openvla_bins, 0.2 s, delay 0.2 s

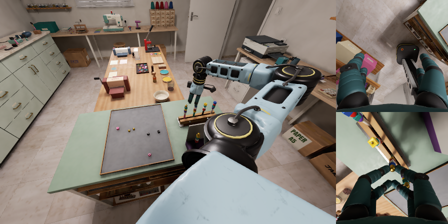R 148 -58 699, -3 69 73, -39 66 -64, 7, tips 19 -10 131, 19 13 131, -19 5 130, -19 -7 130. L -471 278 92, 0 70 72, 58 -58 57, 112, tips 19 66 131, 19 -66 131, -19 -66 131, -19 66 131. Base. Head -54 46. Camera 619, 0 -70 -72

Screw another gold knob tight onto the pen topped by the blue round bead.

134 126 130 128 184 188 0 128 128 128 128 128 128 128 128 128 128 128 128 128 128 128 128 128 128 255 128 128 128 128 128 128 128 128 128 128 128 128 128 128 128 128 128
